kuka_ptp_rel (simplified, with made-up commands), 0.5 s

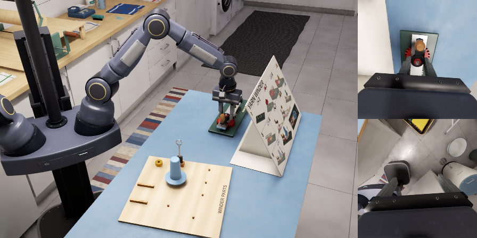R joints 14 3 -4 79 -19 91 -19, 374 -424 1169, 0 0 -100, 0 -100 0, 110. L joints 55 26 -10 79 -5 57 -110, 272 651 920, 0 0 -100, -76 -65 0, 34. Torso joints 519. Base. Camera 1341 -19 1768, -76 32 -57, 41 91 -4

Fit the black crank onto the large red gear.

L: PTP_REL {A1 -0.21, A2 -0.08, A3 -0.12, A4 0.17, A5 -0.24, A6 -0.20, A7 0.26}
L: GRIP(46.1)
